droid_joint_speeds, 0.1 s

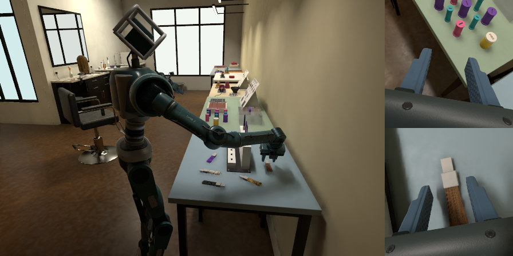R joints 48 32 -27 45 70 -75 -69, 609 -336 40, 25 44 -86, 86 -51 -1, 44. L joints -13 49 33 134 37 -83 -150, 413 462 268, 74 27 -62, 34 -94 0, 44. Torso joints 500. Base. Camera -149 -1133 619, 36 86 -36, 92 -39 -2

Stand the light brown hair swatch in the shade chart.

[0.07, -0.14, -0.02, -0.33, -0.03, 0.13, -0.18, 0.60, 0.00, 0.00, 0.01, 0.01, 0.00, 0.00, 0.00, 0.60, 0.000, 0.000, 0.000, 0.00]
